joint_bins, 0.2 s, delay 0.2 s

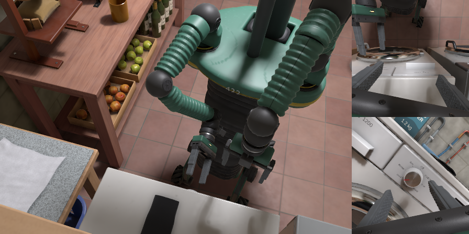R joints 7 98 30 118 -18 -107 86, 489 8 775, 96 23 -14, 24 -54 81, 75. L joints -4 23 3 104 -1 53 7, 482 154 970, 0 0 -100, 0 100 0, 110. Torso joints 617. Base. Camera 941 181 1831, -50 -29 -82, -50 87 0

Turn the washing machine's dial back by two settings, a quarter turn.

done
